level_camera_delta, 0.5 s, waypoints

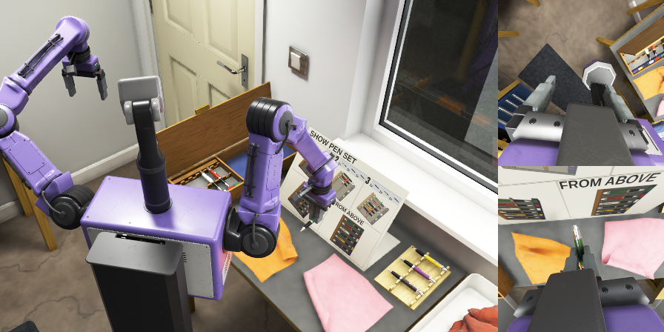R 212 1176 1086, 1 100 -1, 72 -1 -69, 13. L -499 885 1337, 0 100 -1, 98 0 -18, 94. Base. Camera 1309, 0 66 75, 100 0 0

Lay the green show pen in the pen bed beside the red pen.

R373504627501425501495 L500500500500500500500 B500500500
